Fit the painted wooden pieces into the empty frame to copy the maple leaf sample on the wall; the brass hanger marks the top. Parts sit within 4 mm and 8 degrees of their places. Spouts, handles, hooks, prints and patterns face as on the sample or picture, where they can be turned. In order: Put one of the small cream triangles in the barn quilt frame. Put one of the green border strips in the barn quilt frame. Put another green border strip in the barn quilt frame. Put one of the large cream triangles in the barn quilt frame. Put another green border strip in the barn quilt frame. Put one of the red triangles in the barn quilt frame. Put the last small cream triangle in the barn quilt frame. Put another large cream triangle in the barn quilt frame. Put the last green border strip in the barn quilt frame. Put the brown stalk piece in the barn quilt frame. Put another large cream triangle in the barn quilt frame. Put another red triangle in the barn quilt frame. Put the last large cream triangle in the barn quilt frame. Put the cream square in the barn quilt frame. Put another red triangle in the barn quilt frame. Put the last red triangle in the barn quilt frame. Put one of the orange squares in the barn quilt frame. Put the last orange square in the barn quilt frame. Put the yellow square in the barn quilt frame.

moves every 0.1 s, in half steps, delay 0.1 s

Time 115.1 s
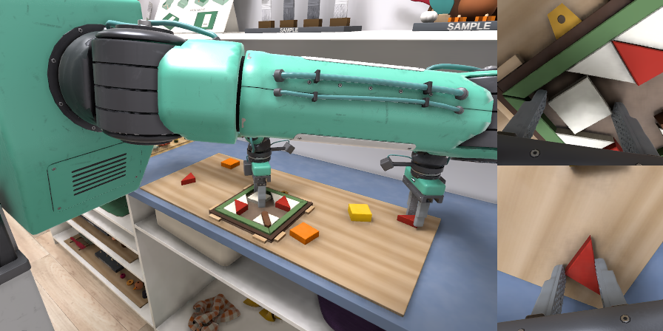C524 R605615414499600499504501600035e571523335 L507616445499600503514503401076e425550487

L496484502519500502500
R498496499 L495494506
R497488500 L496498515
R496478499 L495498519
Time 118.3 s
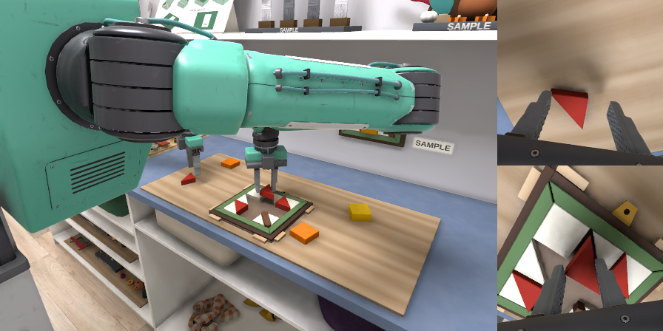C524 R510608442499600499599501513035e564527370 L451609482501600500546500411065e363542506

L486504504
L494500501
hold
hold
hold
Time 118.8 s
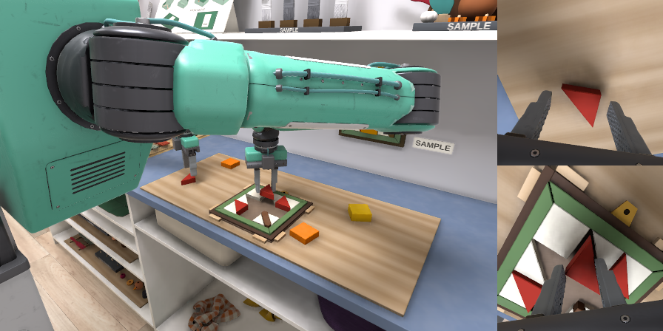C524 R510608442499600499599501513035e564527370 L449610483501600500548499412065e359542506

hold
R502498497 L501498498
hold
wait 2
R498502499 L500504497
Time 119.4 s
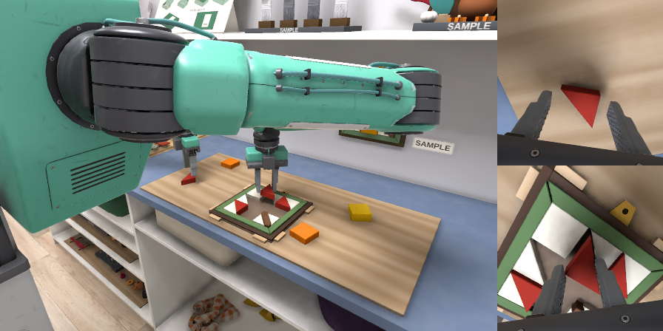C524 R511608442499600499599501513035e564526370 L449610483501600500548499412065e359542506

R497506498 L501510498
R497512498 L501516498
R498518499 L498518499
R502520501 L498516499
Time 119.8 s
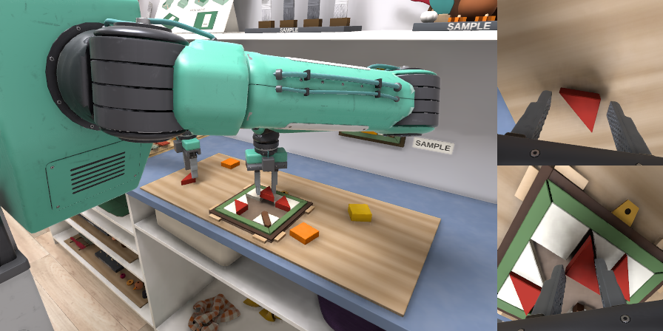C524 R510610442499600499599501513035e564527370 L449612483501600500548499412065e360543506

R502518501 L498512499
R502512501 L498508499
R502506501
R500502500
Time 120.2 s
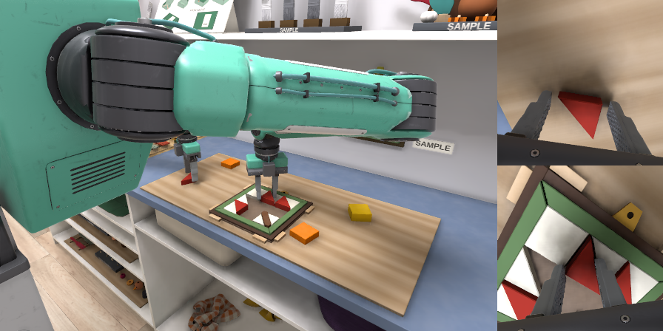C524 R511613443499600499599501513035e563530371 L449615483501600500548499412065e360544505

L500498497
R500498497501500498510 L500498497500500500476
R500498497500500500506
R498498499500500500500
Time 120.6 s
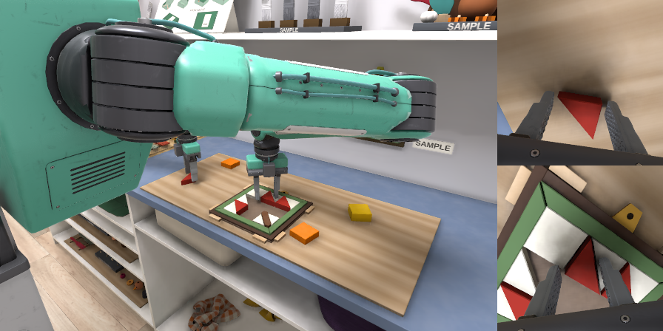C524 R511613443499600499599501513044e563530371 L449615483501600500548499412050e360544505

hold
L498496499
R500492497 L498490499
R500482497 L500480497
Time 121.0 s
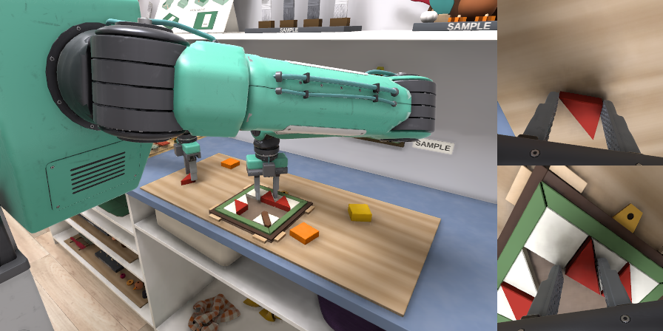C524 R511613443499600499599501513041e563530371 L449614483501600500548499412049e359544505

R501472498 L502466497
R500468497 L506458492500498500500
R506472487500492500500 L523458480500492500500
R514480470500484500500 L542464467500488500500
